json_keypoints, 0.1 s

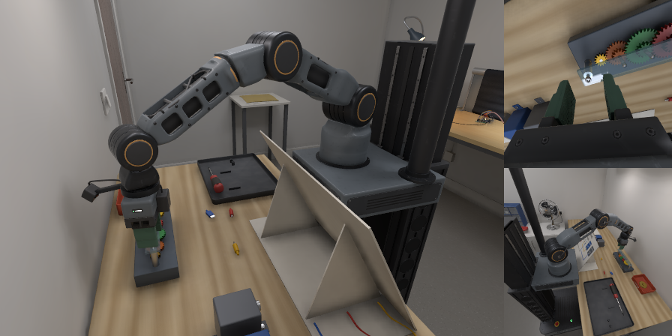R 622 185 120, 0 0 -100, -16 -99 0, 40. Base. Camera 566 717 498, -26 -86 -43, -96 29 -1
{"arm": {"points": [622.3, 185.8, 240.0, 626.7, 215.2, 119.9, 616.9, 155.5, 120.2]}, "base": [0.0, 0.0, 0.000]}

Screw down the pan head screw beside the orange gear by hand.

{"arm": {"points": [622.4, 186.0, 239.0, 624.9, 203.0, 118.9, 618.8, 168.0, 119.1]}}
